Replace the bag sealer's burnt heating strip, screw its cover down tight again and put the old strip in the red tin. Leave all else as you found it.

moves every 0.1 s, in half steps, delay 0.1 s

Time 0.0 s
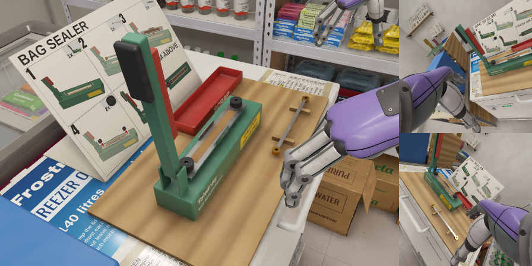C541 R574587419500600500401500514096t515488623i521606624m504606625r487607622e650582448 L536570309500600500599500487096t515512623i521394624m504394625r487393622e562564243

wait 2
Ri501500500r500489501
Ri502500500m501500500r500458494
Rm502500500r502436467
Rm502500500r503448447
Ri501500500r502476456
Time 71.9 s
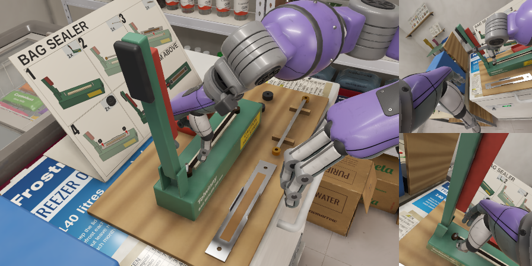C541 R490607362496600493412500547044t515517624i524576625m507576625r490540566e573572400 L536570309500600500599500487096t515512623i521394624m504394625r487393622e562564243

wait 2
R499514494500498500500t500506500i500494500m500495500
R497530488t500511500i500489500m500489500
R498538490500496500500t500504500i500498500m500498500
R499538494i500499500m500499500
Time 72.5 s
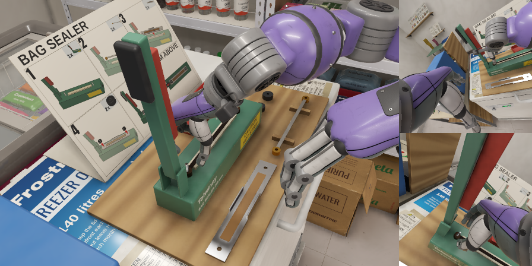C541 R489610361496600492411500546034t515522624i524571625m507571625r490540566e573573400 L536570309500600500599500487096t515512623i521394624m504394625r487393622e562564243

R501530497500498500500t500503500i500497500m500497500
R499520498t500505499i499496499m500496499
R500510500t501511498i499494499m499494499r500500498
Rt500502500i500498500m500498500r500500501
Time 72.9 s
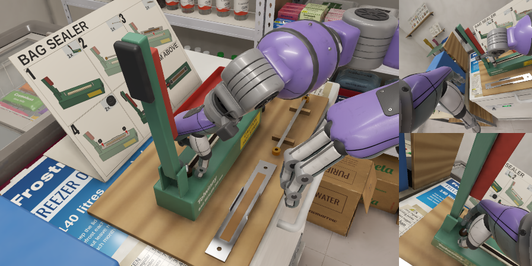C541 R489616360496600493410500545028t515525624i524568625m507568625r490540566e572577400 L536570309500600500599500487096t515512623i521394624m504394625r487393622e562564243

Rt500503499i500498500m500498500r500501500
Rt500508498i500496499m500496499r500501498
Rt500510498i499495499m500495499r500500497
Rt500507498r500500497
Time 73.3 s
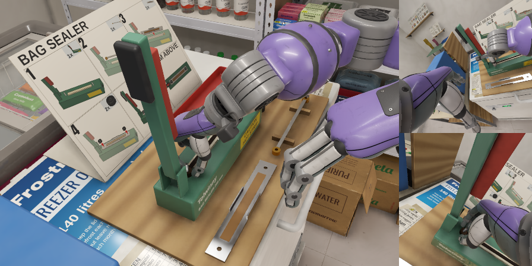C541 R489617360496600493410500545017t516532623i523563625m506564624r490541565e573577400 L536570309500600500599500487096t515512623i521394624m504394625r487393622e562564243

Rt501506499r500500497
Ri500497499
Rt501507498i500495499m500497499r500500497
Rt501508498r500500497
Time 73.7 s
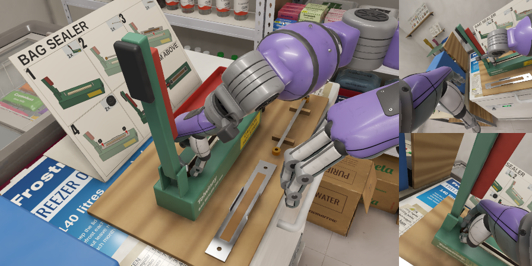C541 R489617360496600493410500545012t515535623i523562625m506561624r490541562e573577400 L536570309500600500599500487096t515512623i521394624m504394625r487393622e562564243

Rm500496499
Ri499495499r500501497
Rt501509498
R498496501496500502500
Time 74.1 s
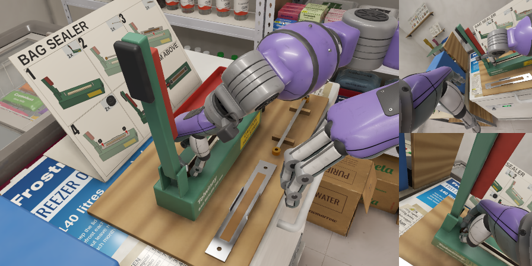C541 R489617360496600492410500545011t515535623i524561625m507561624r490541558e573577400 L536570309500600500599500487096t515512623i521394624m504394625r487393622e562564243

R501490502495500503500t501510497i499495498m499496499r500501499
R501482502491500504500i499494499
R501476502488500508500
R502474504488500508500
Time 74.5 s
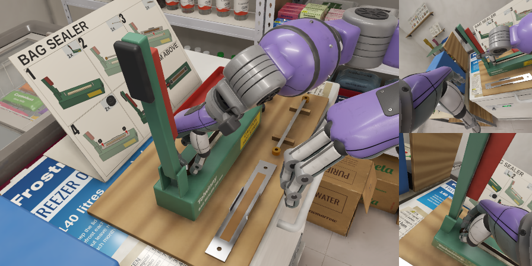C541 R489615360494599488411500545011t515535624i523561625m506560624r490542556e573577402 L536570309500600500599500487096t515512623i521394624m504394625r487393622e562564243

R503474505487500506500
R504480503491498504500
R506490499495498503500
R518498491498496501500e510494515
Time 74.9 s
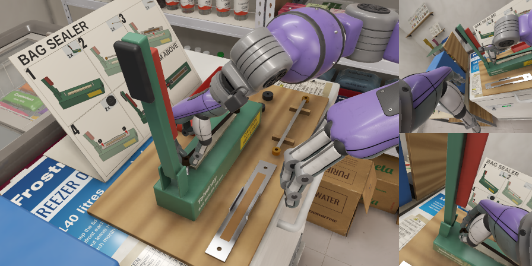C541 R490609361489597480410499544010t515535623i523561626m506560624r490543556e576577407 L536570309500600500599500487096t515512623i521394624m504394625r487393622e562564243

R526504485502492499500
R526512485507492497500
R521518488509494496500
R513520490509496496500
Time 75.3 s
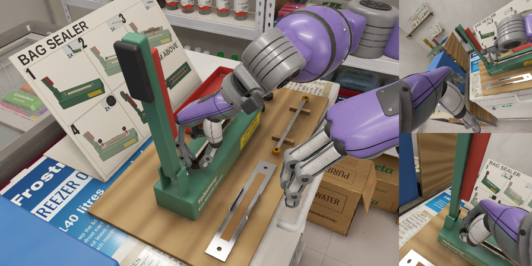C541 R495610358490598481408499540010t515535623i523560626m506560625r490543556e577576409 L536570309500600500599500487096t515512623i521394624m504394625r487393622e562564243

R506518493509498496500
R503510496
R502502499501500497500
R500500500
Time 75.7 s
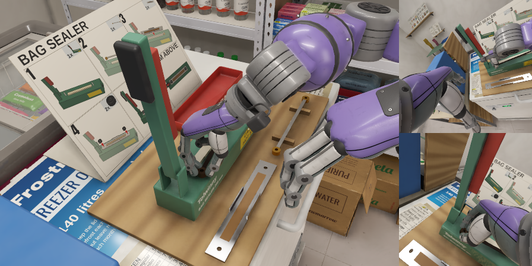C541 R497614357493599487408499538010t515535623i523560626m506560625r490543556e576577408 L536570309500600500599500487096t515512623i521394624m504394625r487393622e562564243

hold
Rt501508498i500495498m500497499
Rt500503499i500498499m500499499
R500498500t500499500i500501500m500501500
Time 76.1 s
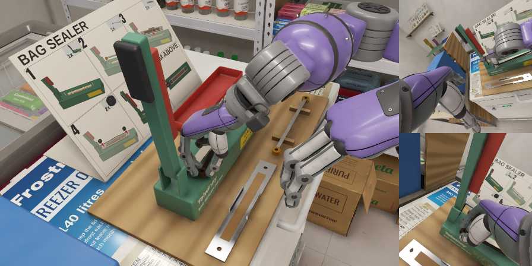C541 R497614357494599486408500538010t515535623i523560626m506560625r490543556e576577407 L536570309500600500599500487096t515512623i521394624m504394625r487393622e562564243

R500496500t500499500i499502500m500502500
R503490501t500498500i499502500m500502500
R505476511502504499500t500498500i500503500m500503500
R510464526504510498500
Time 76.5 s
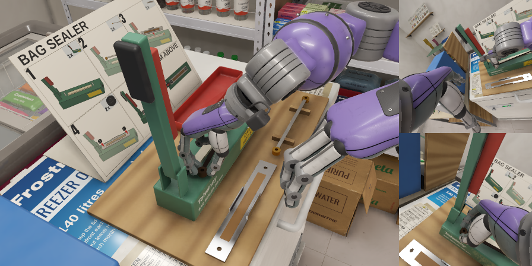C541 R497613357494599486408500538014t515533624i523562625m506562625r490543556e576576408 L536570309500600500599500487096t515512623i521394624m504394625r487393622e562564243

R519474555505514497500t500498500i500503500r500499504
R530490581507516497500t501498501r500498506e531490547
R535498596506518495500t501498501i500501500r500497507e539488554
R536500600508518494500m501501501r500499505
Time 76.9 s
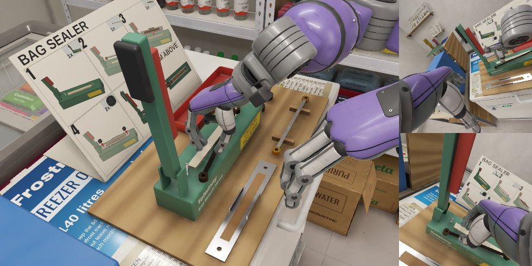C541 R501607368494599491412499547019t515530624i523565625m506564625r490541559e580573413 L536570309500600500599500487096t515512623i521394624m504394625r487393622e562564243

R536500598508518494500t500499500r500500504
R536502598506518495500
R536500598506518495500r500500502
R535504592506518495500
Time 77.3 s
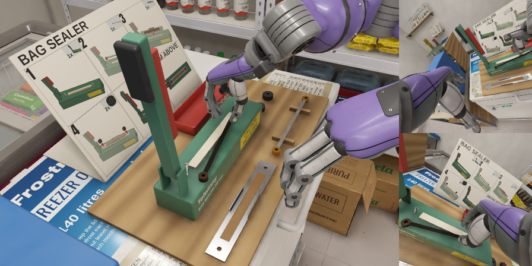C541 R508607388497600496418500558021t515529625i523566626m507565626r490540565e589573425 L536570309500600500599500487096t515512623i521394624m504394625r487393622e562564243

R523524562505512496500e531506527
R510544531e516512515
R503544512502502499500e505514506
R502534504
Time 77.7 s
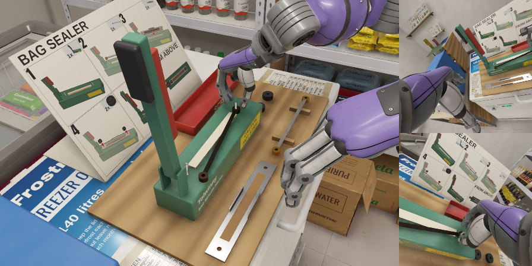C541 R515612405500600500425500566022t515529624i523566626m507566626r490540566e596575431 L536570309500600500599500487096t515512623i521394624m504394625r487393622e562564243

R500516500
hold
hold
Rt500499500
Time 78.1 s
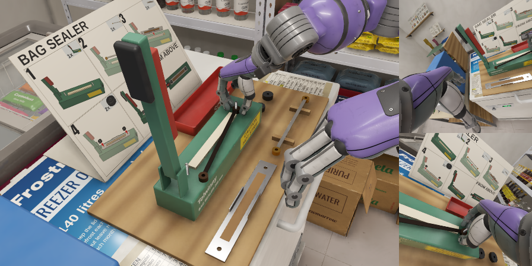C541 R515616406500600500425500566022t515529624i523566626m507565625r490540566e597577431 L536570309500600500599500487096t515512623i521394624m504394625r487393622e562564243

R500502500t500502500i500497500m500497500
Rt500505500i500495500m500494500
Ri500494500
Rt500505500i500494500m500494500
Rt500505500i500494500m500494500
Rt500501500i500494500m500499500
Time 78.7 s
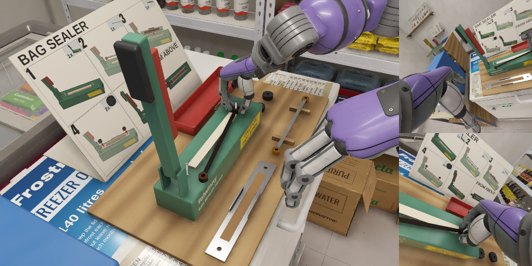C541 R515616405500600500425500566013t515532625i523560626m507560626r490540566e597577431 L536570309500600500599500487096t515512623i521394624m504394625r487393622e562564243

Rt500500499
Rt500507498i500497499m499496498
Rt501513496i499496497m499493497r500500497
Rt501517495i499495497m499492496
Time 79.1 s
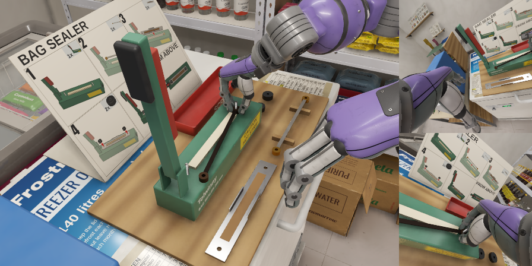C541 R515616406500600500425500566010t515532625i524556626m506558626r490540566e597577431 L536570309500600500599500487096t515512623i521394624m504394625r487393622e562564243

Ri499494497m500493497r500500497
R500502500500506500500t501514496r500500497
R500502500500512500500i498494498r500500497
R498502501500510500500
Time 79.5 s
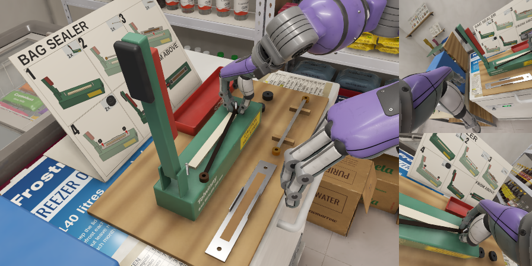C541 R515617406500600500427500569008t515534624i524556625m506558625r490540562e596577431 L536570309500600500599500487096t515512623i521394624m504394625r487393622e562564243

Rr500500497
hold
R499502498
Rt502514496r500498499
Rt502511497m500495498
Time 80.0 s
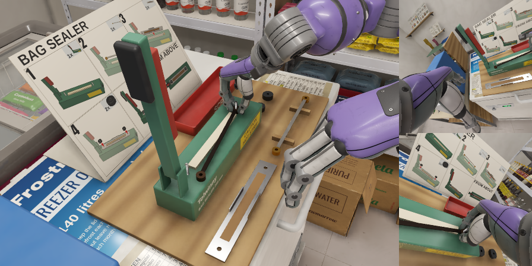C541 R515616406500600500429500571009t515534624i523557625m506558625r490539558e595577431 L536570309500600500599500487096t515512623i521394624m504394625r487393622e562564243

Rr500498500
Ri499493498
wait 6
R499500498502502499500
hold
R499494498504502498500
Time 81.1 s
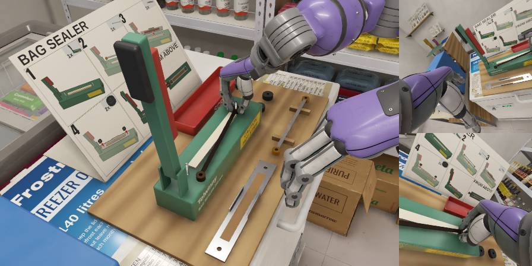C541 R515616405500600501430499571009t515533624i524556626m507558626r490538558e595577430 L536570309500600500599500487096t515512623i521394624m504394625r487393622e562564243

R499488498505502497500
R499482498509500496500
R499478498510500493500
R496476497512500492500
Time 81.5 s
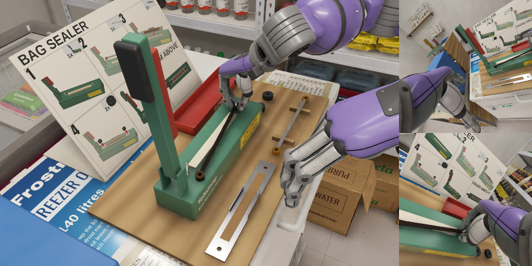C541 R515613405503600506430498572009t515533624i524556626m507558626r490538558e593575429 L536570309500600500599500487096t515512623i521394624m504394625r487393622e562564243

R499476498512500492500
R503482496509502496500
R506490495505504497500
R515498490500508500500
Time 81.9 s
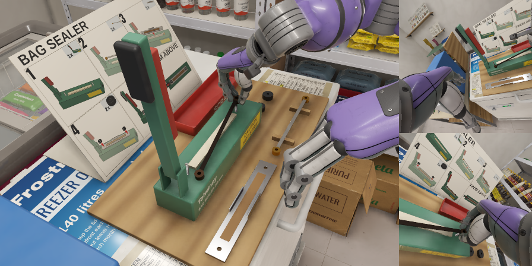C541 R515609405507599513431496572009t515533624i524556626m507558626r490538558e590572425 L536570309500600500599500487096t515512623i521394624m504394625r487393622e562564243

R524506486497512504500
R529516486494516505500
R529524486490516507500
R523526492488512508500e518512518
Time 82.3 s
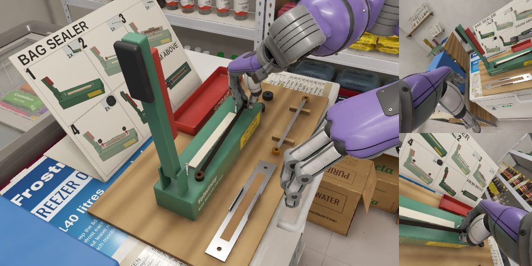C541 R520611402506599510437496578009t515533624i524556626m507558626r490538558e591573426 L536570309500600500599500487096t515512623i521394624m504394625r487393622e562564243

R515524495488506508500e517510516
R506516499491502504500e512506512
R502510499
hold
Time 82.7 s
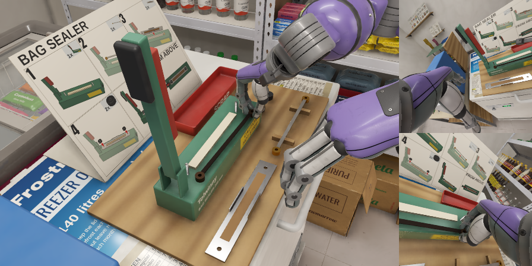C541 R523616401501600502442499582009t515533624i524556626m507558626r490538558e594576429 L536570309500600500599500487096t515512623i521394624m504394625r487393622e562564244

hold
hold
Rt501506499i499497499m500497499
Rt499500500i500499500m500499500
Rt500499500i500501500m500501500
